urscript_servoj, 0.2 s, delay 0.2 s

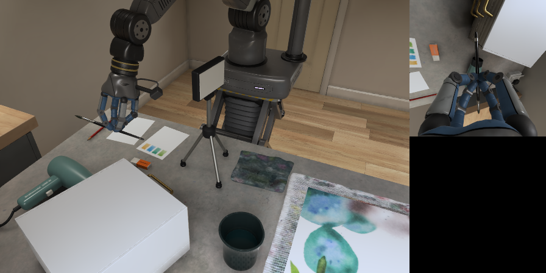R joints 13 46 71 0 41 26, 569 -129 201, 37 -9 -93, 71 -62 34, 6, tips 0 -9 122, 9 0 122, 0 10 122, -10 0 122. Torso joints 249. Camera 1030 334 625, -72 -36 -59, -44 90 -1
servoj([0.2300, 0.7956, 1.2472, -0.0071, 0.7102, 0.4587])
rq_move(243)
set_thumb([0.000, -0.009, 0.122])
set_index([0.009, 0.000, 0.122])
set_middle([0.000, 0.010, 0.122])
set_ring([-0.010, 0.000, 0.122])
set_torso([0.249])

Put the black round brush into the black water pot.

servoj([0.0729, 0.7785, 1.1715, 0.0004, 0.6425, 0.9924])
rq_move(255)
set_thumb([0.000, -0.005, 0.120])
set_index([0.002, 0.000, 0.118])
set_middle([0.000, 0.003, 0.118])
set_ring([-0.003, 0.000, 0.119])
